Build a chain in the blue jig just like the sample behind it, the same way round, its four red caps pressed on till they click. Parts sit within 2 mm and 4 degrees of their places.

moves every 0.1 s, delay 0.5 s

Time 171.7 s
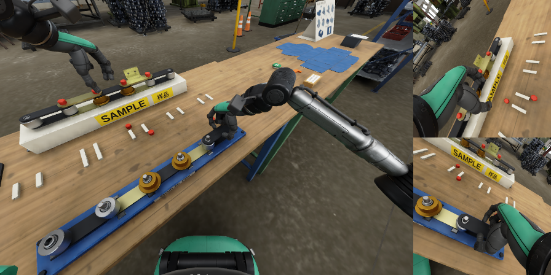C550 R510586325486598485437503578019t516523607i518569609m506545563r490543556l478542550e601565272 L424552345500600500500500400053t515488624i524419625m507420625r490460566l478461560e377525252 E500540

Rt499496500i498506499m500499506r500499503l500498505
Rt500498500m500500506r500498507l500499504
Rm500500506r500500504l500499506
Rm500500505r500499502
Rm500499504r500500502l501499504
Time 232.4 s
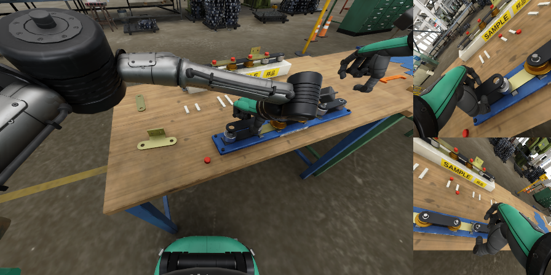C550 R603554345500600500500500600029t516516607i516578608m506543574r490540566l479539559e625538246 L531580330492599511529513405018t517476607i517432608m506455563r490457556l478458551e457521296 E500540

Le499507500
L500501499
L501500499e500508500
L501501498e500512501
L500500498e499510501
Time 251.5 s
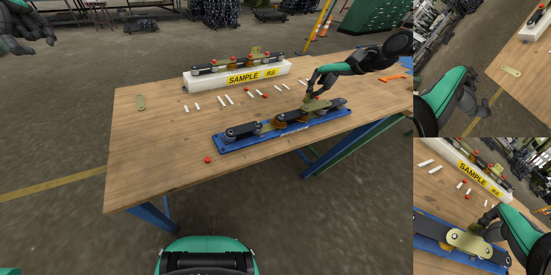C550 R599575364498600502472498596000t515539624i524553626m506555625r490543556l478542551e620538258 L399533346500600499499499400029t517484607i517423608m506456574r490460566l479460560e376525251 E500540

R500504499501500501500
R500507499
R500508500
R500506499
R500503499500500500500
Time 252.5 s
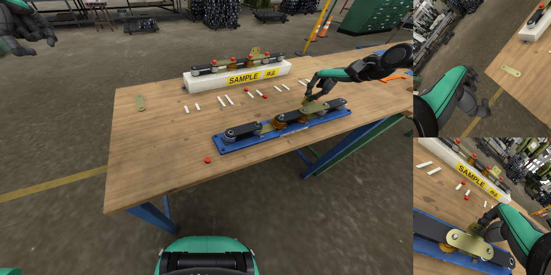C550 R599578364495600508472490596000t515539624i524553626m506555625r490543556l478542551e622538254 L399533346500600499499499400029t517484607i517423608m506456574r490460566l479460560e376525250 E500540

Rt500499500i500501500m500501500
Rt500498500
Rt500498500i500501500m500501500
Rt500497500i499502500m500502500
Rt500494500i499506499m500505499r500499501l500499501
R500500499t500491500i500515500m499510499r500499502l500500503
Ri500509499m500507500r500498506l500499504
Ri500504499r500499504
Rr500498506l501498505
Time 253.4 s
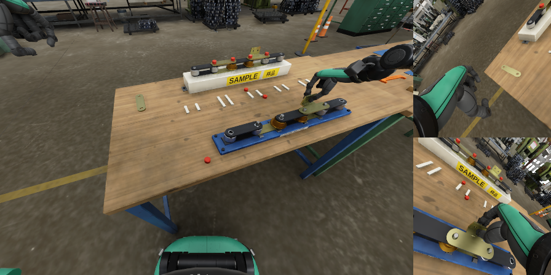C550 R599578364495599509472490596004t515538624i524556627m506557626r490543556l478542551e622538254 L399533346500600499499499400029t517484607i517423608m506456574r490460566l479460560e376525251 E500540

Rm500499500r500499505l501498503
Ri500499500l501499503
hold
Rr500500501l500500501
Rl500500501
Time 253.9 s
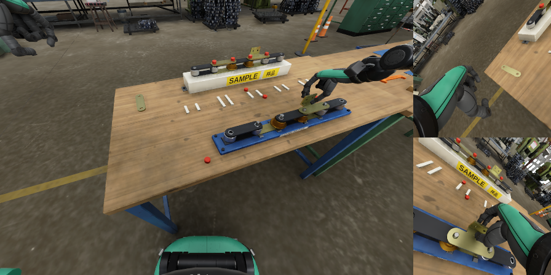C550 R599578364495600508472490596023t515529624i523566625m506566626r490541561l478541555e622538254 L399533346500600499499499400029t517484607i517423608m506456574r490460566l479460560e376525251 E500540

hold
R500498500
R500491500
R500483500
R500476499
R500472500
R500474500
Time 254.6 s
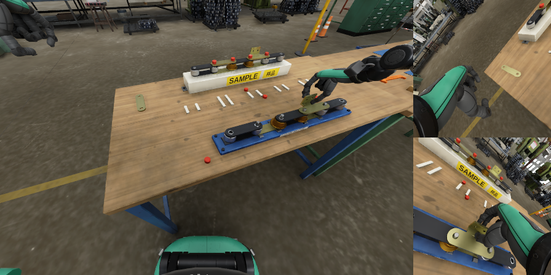C550 R599578364495600508472490596022t515528624i523565625m506565625r490540566l478539559e622538254 L399533346500600499499499400029t517484607i517423608m506456574r490460566l479460560e376525251 E500540

R500480500
R500489499
R500496499
hold
hold
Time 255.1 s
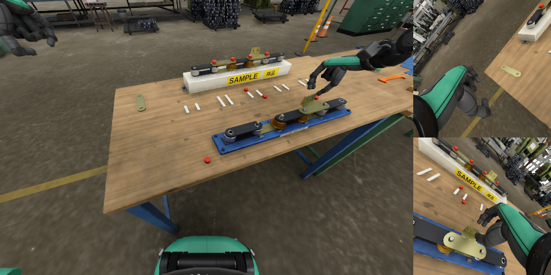C550 R599566364495599509472490596022t515528624i523565625m506565625r490540566l478539559e622536256 L399533346500600500499500400029t517484607i517423608m506456574r490460566l479460560e376525251 E500540

B502497500
R500500500 B509488501
B518476501
B526466502
B530460502
B530459502
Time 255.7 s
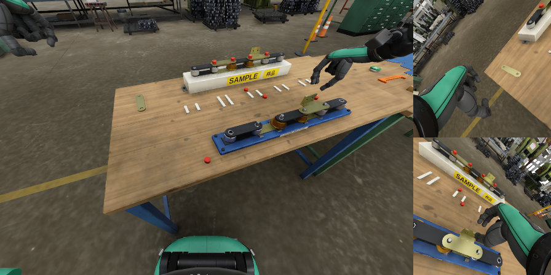C550 R599563364495599508472490596022t515528624i523565625m506565625r490540566l478539559e622536256 L399533346500600499499499400029t517484607i517423608m506456574r490460566l479460560e376525251 E500540

B527464501
B520473501
B511485501
hold
hold
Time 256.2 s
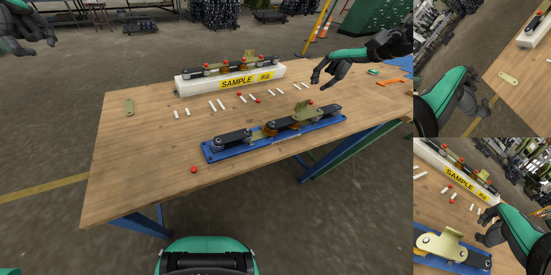C550 R599564364495600508472490596022t515528624i523565625m506565625r490540566l478539559e621536256 L399533346500600499499499400029t517484607i517423608m506456574r490460566l479460560e376525250 E500540

hold
hold
hold
hold
hold
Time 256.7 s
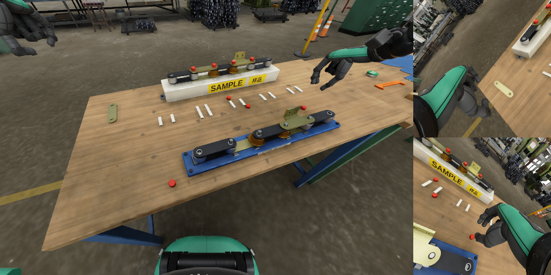C550 R599564364494600508472491596022t515528624i523565625m506565625r490540566l478539559e621536256 L399533346499600499499499400029t517484607i517423608m506456574r490460566l479460560e375525250 E500540

R499497499 L499500499
R500492498500501500500 L500504501500503500500
R501486496499502500500 L501509503500506500500
R503482488498505499500 L500514505500509500500
R504482480497509498500 L499517506500511500500
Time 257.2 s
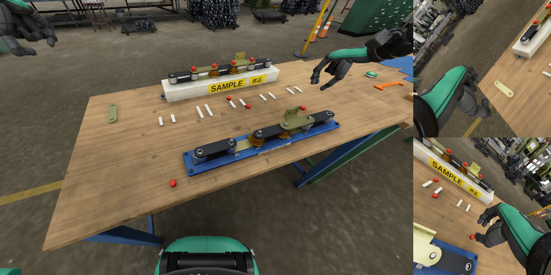C550 R599564364495600508472490596022t515528624i523565625m506565625r490540566l478539559e621536256 L399533346500600499499499400029t517484607i517423608m506456574r490460566l479460560e376525250 E500540

R505482474497512498500 L499521506500514500500
R505483472496513498500 L500525507501516500500
R505488475496512498500 L501527509501518500500
R504494479496510498500 L500528510500518500500
R503502486497507499500 L500528510500518500500
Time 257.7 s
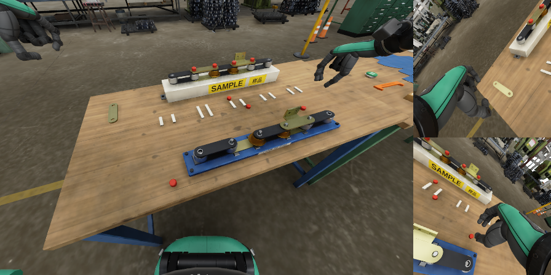C550 R599559361495600507475492597022t515528624i523565625m506565625r490540566l478539559e622535255 L399537347500600499492499400029t517484607i517423608m506456574r490460566l479460560e376526250 E500540

R502508492498504500500 L501528510500518500500
R501507496 L501528509500518500500
L501528509500518500500
L500528509501518500500
L500528509501518500500
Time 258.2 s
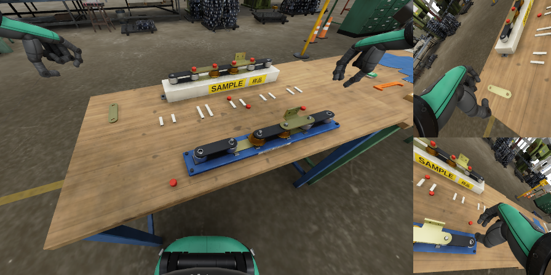C550 R602552348500600502496498600022t515528624i523565625m506565625r490540566l478539559e625532247 L399550351500600499463499407029t517484607i517423608m506456574r490460566l479460560e376529252 E500540

L500528509500519500500e512506519
L501528509500519500500e514505522
L501527509500518500500
L501528508500516500500
L501526507500514500500
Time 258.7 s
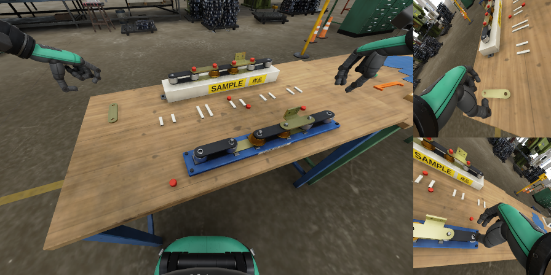C550 R603554346500600500500500600022t515528624i523565625m506565625r490540566l478539559e626532244 L400565356500600499434499425029t517484607i517423608m506456574r490460566l479460560e379533259 E500540

L500525506500512500500
L500521503500508500500
L500517501500504501500
L500509501500502501500
hold
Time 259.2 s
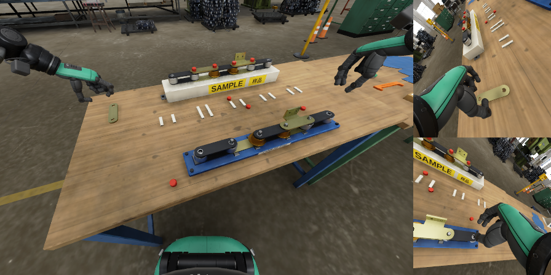C550 R603554346500600500500500600022t515528624i523565625m506565625r490540566l478539559e626532244 L400579361500600499413500450029t517484607i517423608m506456574r490460566l479460560e387537270 E500540

L500500500
hold
hold
hold
L500505500
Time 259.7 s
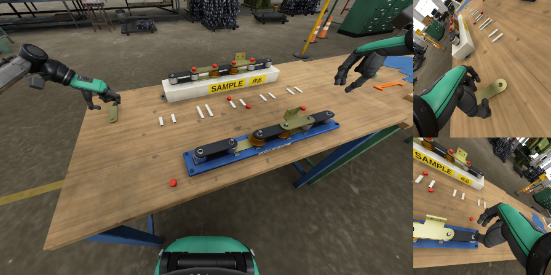C550 R603554346500600500500500600022t515528624i523565625m506565625r490540566l478539559e626532244 L400589363500600499407500462029t517484607i517423608m506456574r490460566l479460560e393541277 E500540

L501510501
L501515501
L501516501
L500516501
L500512500
L500506500
hold
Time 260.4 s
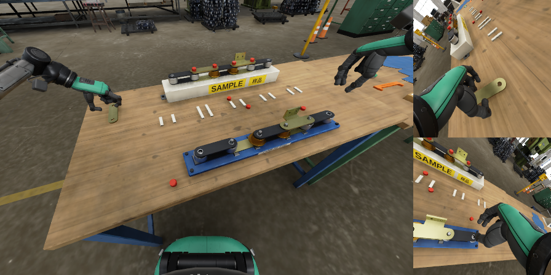C550 R603554346500600500500500600022t515528624i523565625m506565625r490540566l478539559e626532245 L400592363500600499407500462029t517484607i517423608m506456574r490460566l479460560e394542277 E500540

Li499500500
Lt500498500i500503500
Lt500495500i500505500
hold
Lt500495500i500505500
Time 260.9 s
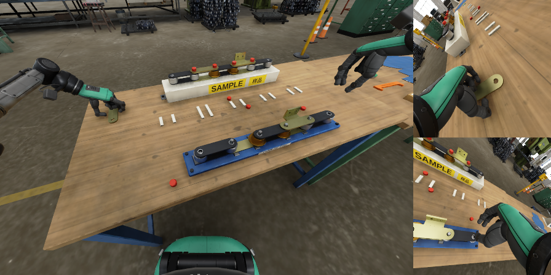C550 R603554346500600500500500600022t515528624i523565625m506565625r490540566l478539559e626532244 L400598364500600499407500462029t517484607i517423608m506456574r490460566l479460560e396544278 E500540

Li501505500
Li501505500
Li500500499
Lt500501499i500502499
Lt500499499i500504499m500500498r500499498l500500498
Lt501498499i501506499m500500497
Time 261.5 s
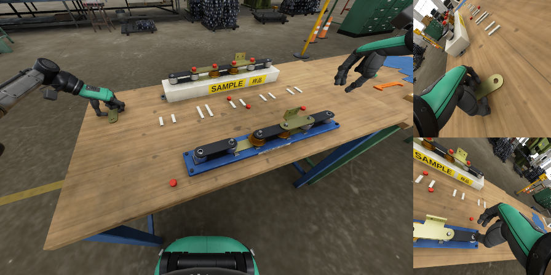C550 R603554346500600500500500600022t515528624i523565625m506565625r490540566l478539559e626532244 L400598364500600499407500462022t516479607i517428608m506456574r490460566l479460560e396544278 E500540

Lm500500497r500500497l500500497
Lt501496499i501505498m500500498r500500498
Lt500496499i501506498m500500498r500500498l500500498
Lt500495499i501507498m500500498r500499498
Lt500495498i501508497m500500498l500499498
hold
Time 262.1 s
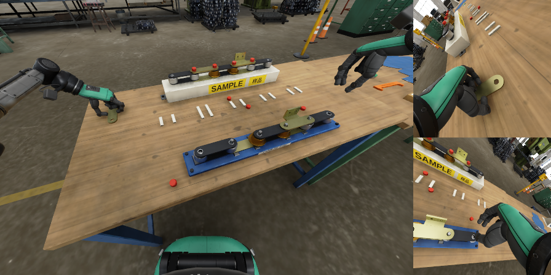C550 R603554346500600500500500600022t515528624i523565625m506565625r490540566l478539559e626532244 L400598364500600499407500462019t516478606i517431608m506456572r490459564l479460558e396544278 E500540

L500496500t500493498i501509497m500500498r499499498
L500491500
L500484500t501492497i502510496m500500498r500500498l500500499
L501480500
L502476499t500489496i502512495m500500498r500500498l500500498
L504473498500498500500e491488493
L510475496500496500500t500488495i502513494m500499498r500499498l500499499
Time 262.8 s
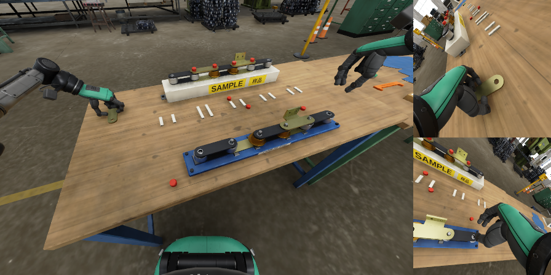C550 R603554346500600500500500600022t515528624i523565625m506565625r490540566l478539559e626532244 L400598364500600499407500463019t517477607i517431608m506456568r490459561l478459555e396544278 E500540

L518481494500494500500
L527488491500491500500t501486494i503515493m500499498l501499499
L533492488500489500500
L539494486501487500500
L543495485501486499500r499499499l500500499
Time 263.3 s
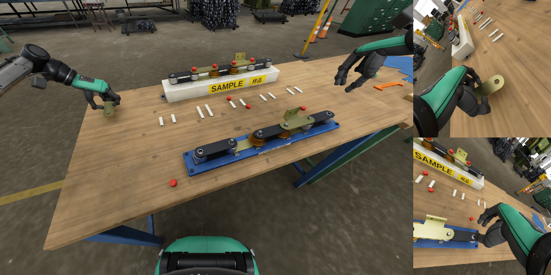C550 R603554346500600500500500600022t515528624i523565625m506565625r490540566l478539559e626532244 L401588364500600499408500462019t517478607i517432608m506456565r490458558l478459553e393540277 E500540

L545495484500485499500
L545494485500485499500e493493489
L545494485500485499500
L546494484500485499500
L546495484500485499500
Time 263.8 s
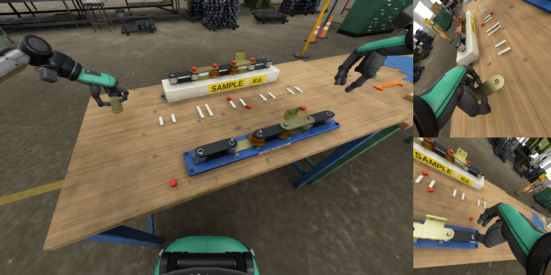C550 R603554346500600500500500600022t515528624i523565625m506565625r490540566l478539559e626532244 L416582358499600499416499446019t517477607i518432608m506455563r490458557l479458552e384539266 E500540

L545495485501485499500
L545495484500485500500
L545495484500485500500
L546495484500485499500e514496521
L546495484500485499500
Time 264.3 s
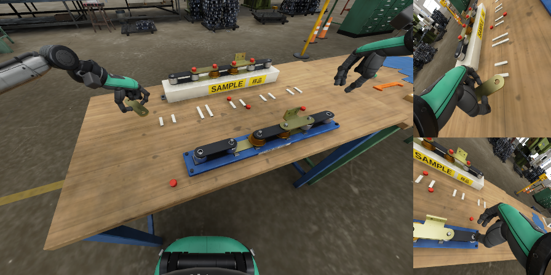C550 R603554346500600500500500600022t515528624i523565625m506565625r490540566l478539559e626532245 L439580350500600499434499425019t517477607i518432608m506455563r489457556l478458551e380537261 E500540

L545495485500485500500
L545495485500485500500
L546495484499485500500
L546495483499485500500e537496532
L545496484500484500500e543494531
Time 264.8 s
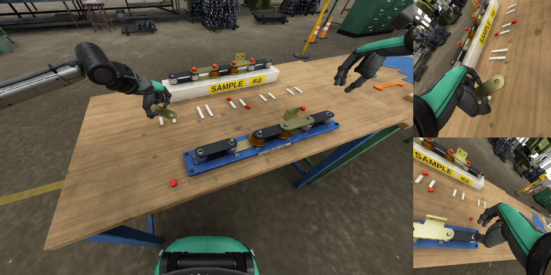C550 R603554346500600500500500600022t515528624i523565625m506565625r490540566l478539559e626532244 L463578342500600500456500410019t517477607i518432608m506455563r489457556l478458551e385536267 E500540

L545495484500484500500e547495529
L546495483500485500500e551496526
L546496483500485500500e554497522
L545495484500485500500e556497518
L544495484499486500500e556490513
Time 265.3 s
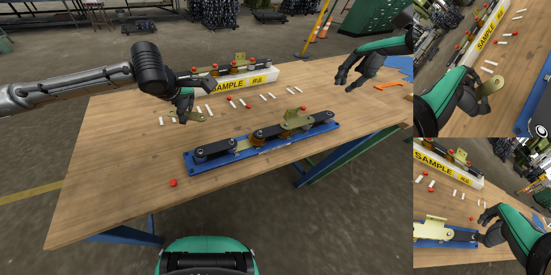C550 R603554346500600500500500600022t515528624i523565625m506565625r490540566l478539559e626532244 L487576334500600500483500402019t517477607i518432608m506455563r489457556l478458551e400535283 E500540

L542496485499487500500e553480507
L538496486500488500500e548474501
L531499488501490500500e540477498
L524503490500492499500e530485497
R499500500 L515508494500495499500e519495498
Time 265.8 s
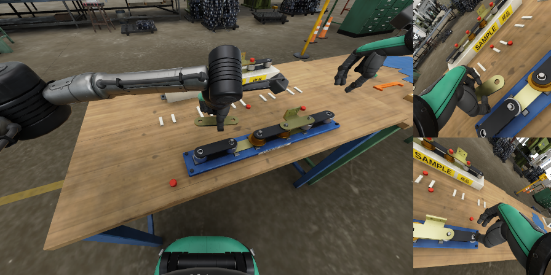C550 R603554346500600500500500600022t515528624i523565625m506565625r490540566l478539559e626532244 L510574326499600501511501401019t517477607i518432608m506455563r489457556l478458551e427533296 E500540

L507509498500497500500e510501499
L502507499e503503500
Le501501500
hold
hold
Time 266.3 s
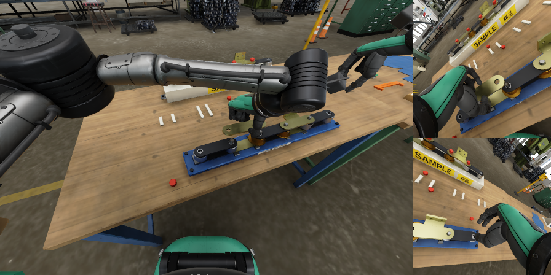C550 R603554346500600500500500600022t515528624i523565625m506565625r490540566l478539559e626532245 L528574319499600501531502405019t517477607i518432608m506455563r489457556l478458551e451523298 E500540

hold
L500502500500500498500
L500506501499501497500
L500508501499501497500
L500507501499501498500
L500507500
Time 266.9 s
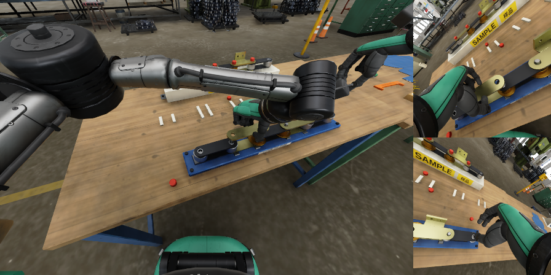C550 R603554346500600500500500600022t515528624i523565625m506565625r490540566l478539559e626532244 L530576319499600501534502406019t517477607i518432608m506455563r489457556l478458551e454523297 E500540

L500508500500500499500
L500510500
L500510500
L500507499
hold
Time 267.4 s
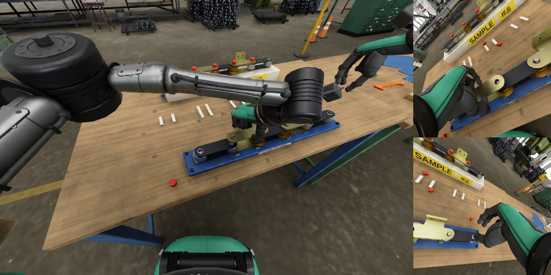C550 R603554346500600500500500600022t515528624i523565625m506565625r490540566l478539559e626532244 L530580319503600500533499405019t517477607i518432608m506455563r489457556l478458551e452526298 E500540

hold
Lt499486494
hold
hold
L500500500t499493497i501508497
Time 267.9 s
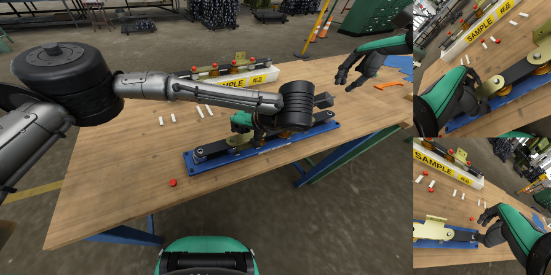C550 R603554346500600500500500600022t515528624i523565625m506565625r490540566l478539559e626532244 L531584319503600500533499406019t518477607i518432608m506455563r489457556l478458551e452528298 E500540

Lt501500500i500501500
Lt500501500i500499500
Lt500502500i500498500
Lt500503500i500497500
Lt500504500i500496500
Lt498506500i499492499m500501504r500502503l500501503
Lt499504499m500500506r500501503
Lt499502499i499496499m500500506r500502507l501502506
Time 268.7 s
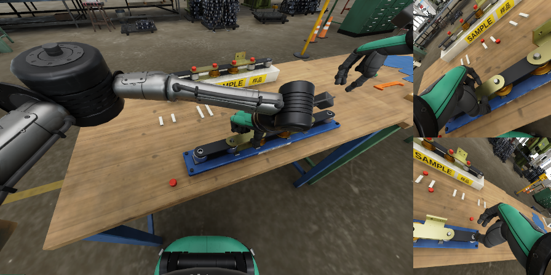C550 R603554346500600500500500600022t515528624i523565625m506565625r490540566l478539559e626532245 L531584319503600500533499406019t518478608i518432608m506455563r489457556l478458551e452528298 E500540

Lm500500506l500501503
Lm500501505r500500504l500500503
Lt499500500m500501504r500500502l500500502
Lr500500502
hold
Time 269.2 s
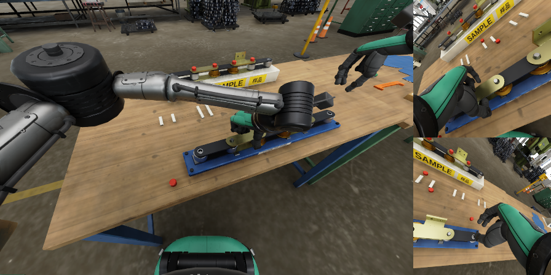C550 R603554346500600500500500600022t515528624i523565625m506565625r490540566l478539559e626532244 L531584319503600500533499406029t517484607i517423608m506456566r490458559l478459553e452528298 E500540

Ll501500501
R500503503500499500500t500496500i500505500m500505500 L500496499r500501501
R501508508500497500500 L500488499
R502514514500495500500t500496500m500504500 L497479501l500501501e496487499
R503519520500492499500 L491472503500501500500
R503525525500490499500 L480472505500502500500
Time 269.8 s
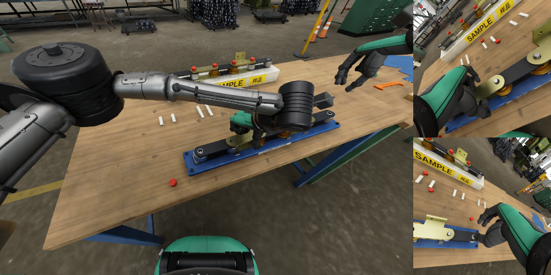C550 R603554346500600500500500600022t515528624i523565625m506565625r490540566l478539559e626532244 L531584319503600500533499406029t516484607i516423607m506456574r490459565l478460558e452528298 E500540

R503530530500488500500 L465478508500503501500
R503534534500487500500 L455483512500504501500
R504534534501487500500 L450487513500505501500e447492493
R504533529501489500500 L449488513500505500500
R503530521501492500500e488507520 L448487512500504501500
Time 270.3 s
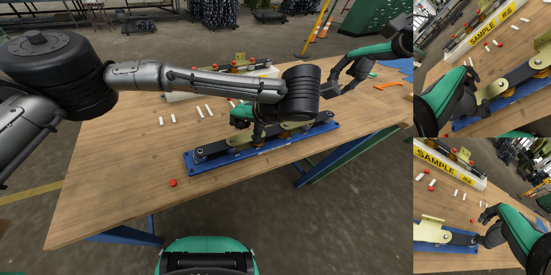C550 R603561353501600500490500600031t515524624i523570625m506570625r490540566l478539559e624534251 L528575320504600500532499405029t516484607i516423607m506456574r490460566l478461559e447523298 E500540

R502525513501495500500 L448487512500504501500
R501519507 L449488512500505501500
R501513502 L448488512500505501500
R500506501 L448488512500504501500e456500471
R500501500500500499500 L448488513500504501500e461501470
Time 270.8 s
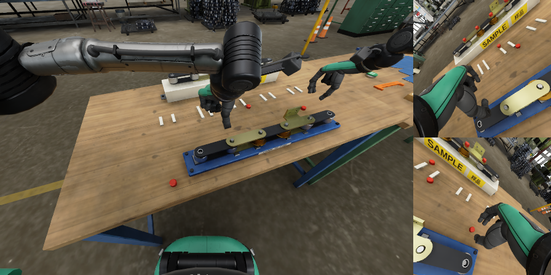C550 R605577368500600499471501596031t515524624i523570625m506570625r490540566l478539559e618539263 L507568325503600500525499403029t516484607i516423607m506456574r490460566l478461560e426520295 E500540

L449488513501504501500e463503468
L449488512500504501500e467505468
L448487512500505501500e472504468
L448487513500505501500e476503469
L448488512501504500500
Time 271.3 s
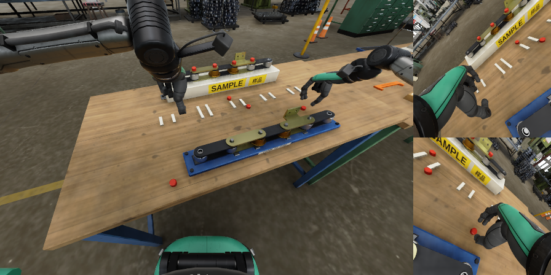C550 R606586372500600500466500594031t515524624i523570625m506570625r490540566l478539559e615542266 L479562331502600499517499401029t516484607i516423607m506456574r490460566l478461560e400521282 E500540

L449488512501504500500
L450489512500504501500
L455491510500504501500
L461494509500503501500
L470500507500502501500
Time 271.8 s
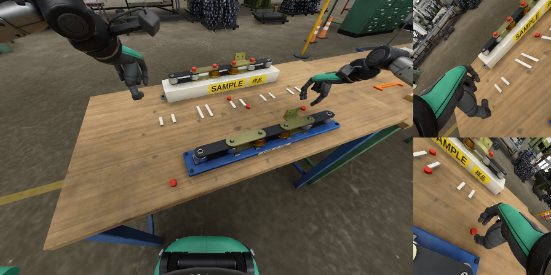C550 R606586372501600500466500594031t515524624i523570625m506570625r490540566l478539559e615542267 L452555338501600499508499400029t516484607i516423607m506456574r490460566l478461560e384523266 E500540

L482507504
L492509502
L498505500
hold
hold
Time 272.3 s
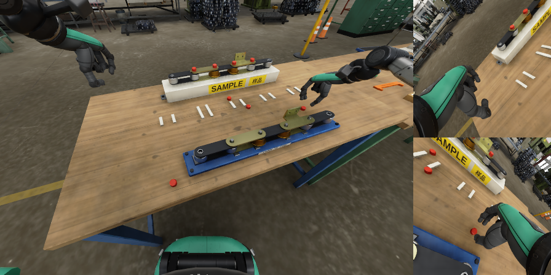C550 R606586372501600500466500594031t515524624i523570625m506570625r490540566l478539559e615542267 L428550344500600499501499400029t516484607i516423607m506456574r490460566l478461560e378525254 E500540

L500500500
L500500500500501500500
hold
R501505500
R502510500500499501500
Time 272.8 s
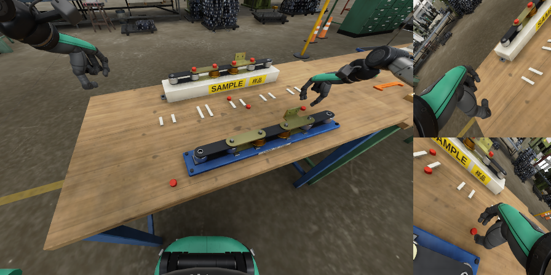C550 R606586372501600500466500594031t515524624i523570625m506570625r490540566l478539559e615542267 L423553345500600499500499400029t516484607i516423607m506456574r490460566l478461560e377527252 E500540

R501515500
R501516500
R500515500
R500512499
R500506500
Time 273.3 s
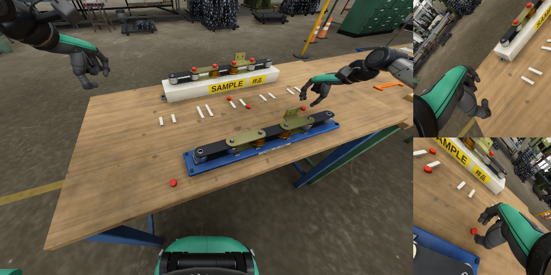C550 R606588372501600500466500594031t515524624i523570625m506570625r490540566l478539559e615542267 L423553345500600499499499400029t516484607i516423607m506456574r490460566l478461560e377527252 E500540

hold
hold
Rt500503500i500498500m500497500
Rt500505500i500495500m500495500
Rm500495500
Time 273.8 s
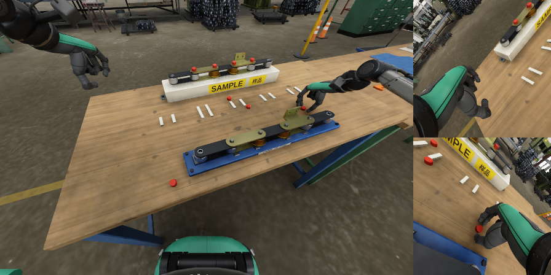C550 R606595372500600500465500594031t515524624i523570625m506570625r490540566l478539559e614545267 L423553345500600499499499400029t516484607i516423607m506456574r490460566l478461560e377527252 E500540

Rt500505500i500495500m500495500
Rt500504500i500495500m500495500
Rt500504500i500495500m500495500
Rt500504500i500495500m500494500
Rt500504500i500495500m500494500
Rt500501500i500499500m500499500
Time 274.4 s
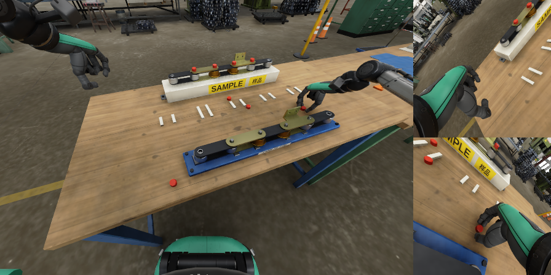C550 R606595372500600500465500594023t515528624i523566625m506565625r490540566l478539559e614545267 L423553345500600499499499400029t516484607i516423607m506456574r490460566l478461560e377527252 E500540

Rt500506498i500498499m500498498
Rt501510496i499497498m500497497r500500497l501500498
Rt501513496i499495498m500495497
Rr500500497l501501497
Rt500510497m499494498r500500497l501500497
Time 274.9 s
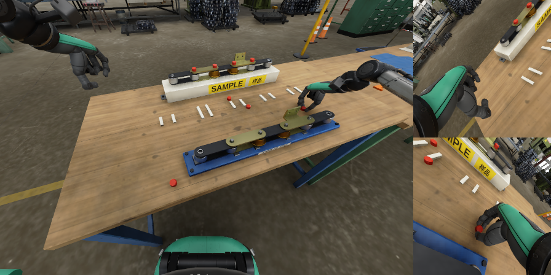C550 R606595372500600500465500594014t515530625i524560626m506559626r490540566l478539559e614545267 L423553345500600499499499400029t516484607i516423607m506456574r490460566l478461560e377527252 E500540

Rr500500497
Rr500500497l500500498
hold
R500499500i499494498m500495498r500501497l500500498
R500495500
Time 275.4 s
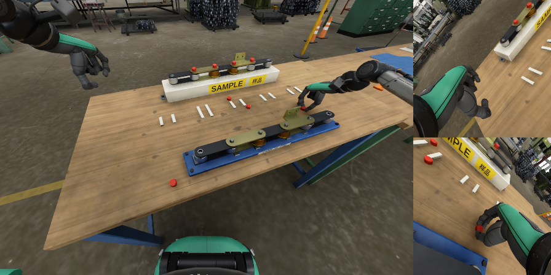C550 R606595372500600500465500594012t516532624i524560625m507559625r490540563l479540557e614545267 L423553345500600499499499400029t516484607i516423607m506456574r490460566l478461560e377527252 E500540

R500489499r500501497l500501498
R500482499
R498476497
R493474487r499501499l500501499
R487474475
R481476464
